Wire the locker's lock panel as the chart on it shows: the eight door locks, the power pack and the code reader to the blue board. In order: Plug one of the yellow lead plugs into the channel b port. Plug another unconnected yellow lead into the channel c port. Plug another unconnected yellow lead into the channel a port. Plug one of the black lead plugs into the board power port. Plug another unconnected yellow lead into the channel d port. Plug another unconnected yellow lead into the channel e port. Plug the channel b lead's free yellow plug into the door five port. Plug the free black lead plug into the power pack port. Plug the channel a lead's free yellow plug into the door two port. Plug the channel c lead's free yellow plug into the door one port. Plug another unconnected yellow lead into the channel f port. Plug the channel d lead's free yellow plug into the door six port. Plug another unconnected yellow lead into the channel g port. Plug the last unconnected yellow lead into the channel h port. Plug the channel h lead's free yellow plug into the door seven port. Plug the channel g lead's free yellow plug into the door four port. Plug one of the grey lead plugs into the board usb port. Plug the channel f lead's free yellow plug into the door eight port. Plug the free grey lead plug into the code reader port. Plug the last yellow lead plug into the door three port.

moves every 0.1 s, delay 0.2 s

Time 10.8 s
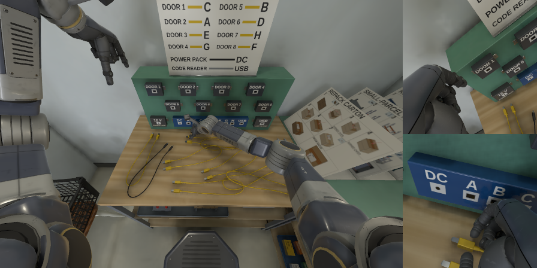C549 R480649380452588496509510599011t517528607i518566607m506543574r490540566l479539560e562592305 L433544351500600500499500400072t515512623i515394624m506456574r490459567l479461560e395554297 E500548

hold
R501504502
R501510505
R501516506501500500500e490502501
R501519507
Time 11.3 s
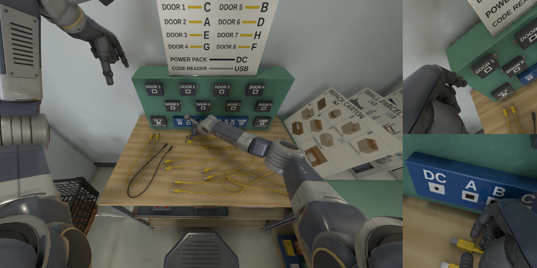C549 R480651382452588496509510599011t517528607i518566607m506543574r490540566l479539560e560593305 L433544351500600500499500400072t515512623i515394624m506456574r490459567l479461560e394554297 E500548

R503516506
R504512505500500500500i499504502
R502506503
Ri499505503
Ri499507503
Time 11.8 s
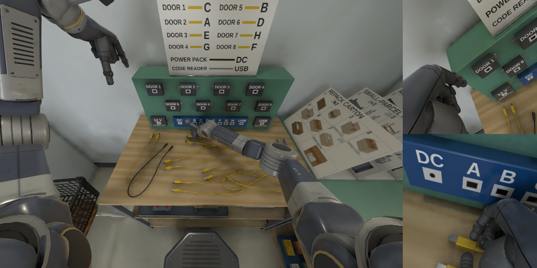C549 R480659384452588498509507599009t517528607i518561606m506543574r490540566l479539560e557595305 L433544351500600500499500400072t515512623i515394624m506456574r490459567l479461560e395554297 E500548

Ri498508503
R502502501i498509504
R502504501i498509504
R502506501i498510505
R502508501i498511505
R501500501499500500500i498512506
Ri497513506
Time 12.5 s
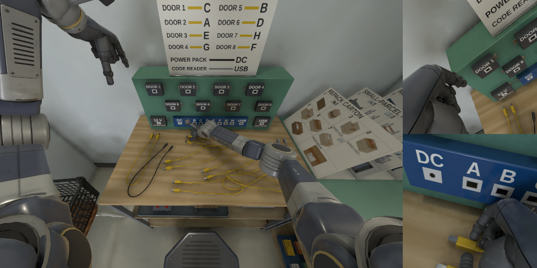C548 R479659385452588499509506599009t517528607i518562605m506543574r490540566l479539560e556595305 L433544352500600500499500400072t515512623i515394624m506456574r490459567l479461560e394554298 E500548

Ri497513506
Ri497514506
Ri497515506
Ri497516506
R502499502499499499500
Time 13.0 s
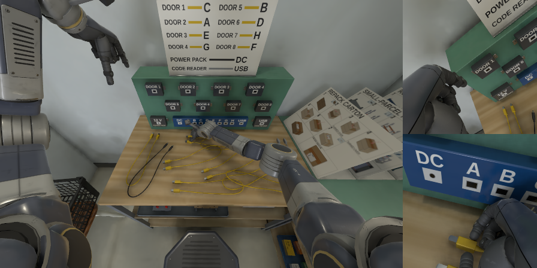C549 R479658384452587498510507599010t517528607i518563606m506543574r490540566l479539560e557595305 L433544351500600500499500400072t515512623i515394624m506456574r490459567l479461560e395554298 E500548

R502497501i497517507
R502493499
R502487495i497516506
R502484490503499500500
R502484484507499500500
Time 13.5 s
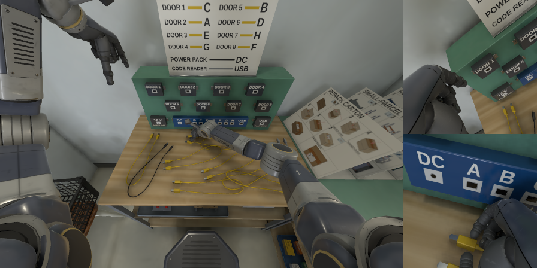C549 R480657382452588497509508599013t517528607i517569610m506543574r490540566l479539560e559595304 L433544351500600500499500400072t515512623i515394624m506456574r490459567l479461560e395554297 E500548

R501489476510498500500i500498498e521508490
R500493473513498500500i502489496e520515485
R499495475513498500500i502487496e515519483
R499497482510498500500i502491497e509517485
R499498489506499501500t500501499e504510490
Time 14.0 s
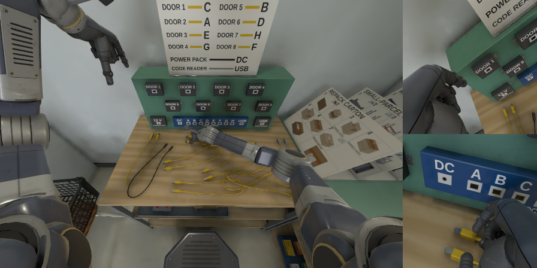C549 R480651372452587511507491599015t517528607i516572610m506543574r490540566l479539560e570601297 L433544351500600500499500400072t515512623i515394624m506456574r490459567l479461560e394554297 E500548

R500499495503500501500i500498499
Rt499500500
Rt500499501
hold
R501500500
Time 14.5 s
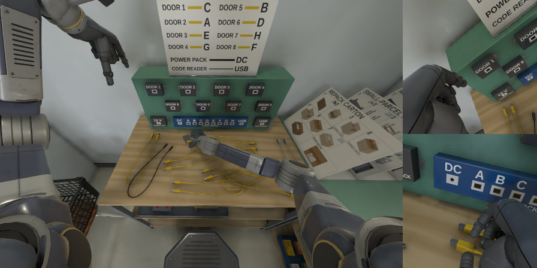C549 R479650369452586518506483598011t517528607i517566608m506543574r490540566l479539560e571604294 L433544351500600500499500400072t515512623i515394624m506456574r490459567l479461560e394554297 E500548

R500503503
R500507507501501499500
R500510511502502498500
R499512511
R500514507501501499500
R501513503
